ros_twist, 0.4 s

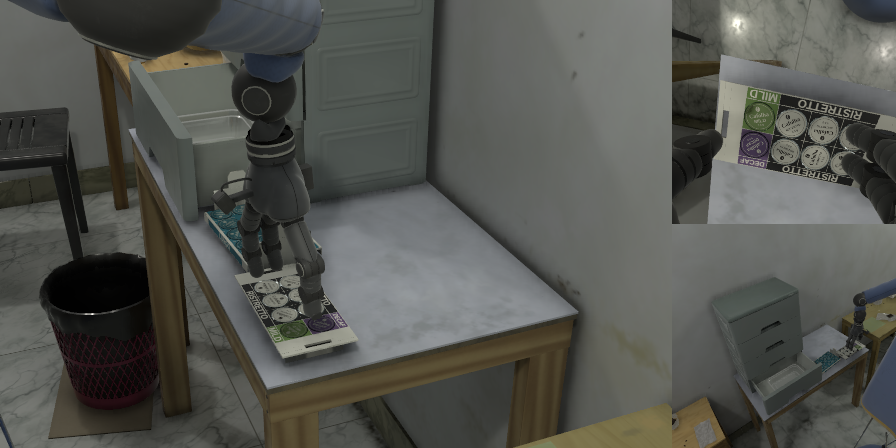R 594 -379 73, 7 -3 -100, -9 100 -4, 111, tips 0 -68 177, 15 66 179, -15 66 179. Base. Camera 224 -1342 695, 37 81 -46, 91 -42 0

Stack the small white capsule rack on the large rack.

twist: {linear: {x: 0.011, y: -0.007, z: -0.014}, angular: {x: -0.05, y: 0.08, z: 1.25}}
gripper: {position: 0.126}
thumb: {thumb_x: 0.000, thumb_y: -0.003, thumb_z: 0.000}
index: {index_x: 0.000, index_y: 0.000, index_z: 0.000}
middle: {middle_x: 0.000, middle_y: 0.000, middle_z: 0.000}
cmd_vel: {linear: {x: 0.000, y: 0.000}, angular: {z: 0.000}}
